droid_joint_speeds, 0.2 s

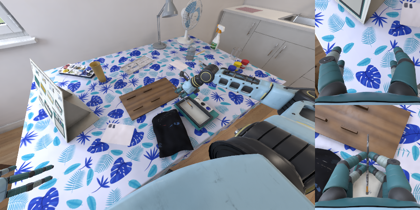R joints -16 81 7 115 82 -53 82, 477 -357 94, 46 26 -85, 50 -87 1, 0, tips 19 -7 130, 19 9 130, -19 8 130, -19 -9 131. L joints -2 146 -43 140 47 9 148, 351 361 122, 46 -21 -86, -42 -91 0, 112, tips 19 66 131, 19 -66 131, -19 -66 131, -19 66 131. Torso joints 623. Base. Head -26 52. Camera 119 -33 566, 55 -27 -79, -44 -90 0

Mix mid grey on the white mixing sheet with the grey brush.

[0.16, -0.12, -0.15, -0.03, -0.10, -0.06, -0.02, 1.00, 0.000, 0.000, 0.000, 0.000, 0.000, 0.000, 0.000, 0.000, 0.000, 0.000, 0.000, 0.000, 0.00, -0.02, 0.00, -0.01, 0.00, -0.01, -0.01, 0.00, 0.000, 0.000, 0.000, 0.000, 0.000, 0.000, 0.000, 0.000, 0.000, 0.000, 0.000, 0.000, 0.003, 0.000, 0.000, 0.00, 0.00, 0.00]
